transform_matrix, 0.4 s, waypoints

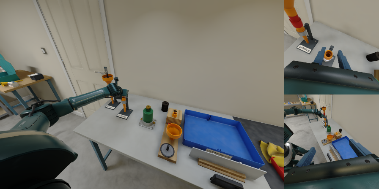R 356 -354 517, 40 78 -48, 91 -31 26, 110. L 618 446 200, 73 25 -64, 32 -95 -1, 40. Base. Head 26 32. Camera 110 39 598, 76 37 -53, 44 -90 0
right matrix: -0.051 0.914 0.403 0.356 0.538 -0.315 0.782 -0.354 0.841 0.257 -0.475 0.517; gripper: 0.110
left matrix: 0.605 0.320 0.729 0.618 0.200 -0.947 0.250 0.446 0.770 -0.006 -0.637 0.200; gripper: 0.040
base: 0.000 0.000 0.000
head: 0.453 0.559

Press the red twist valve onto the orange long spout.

right matrix: -0.051 0.914 0.403 0.356 0.538 -0.315 0.782 -0.355 0.841 0.257 -0.475 0.517
left matrix: 0.678 0.319 0.662 0.612 0.224 -0.948 0.227 0.364 0.700 -0.006 -0.714 0.235
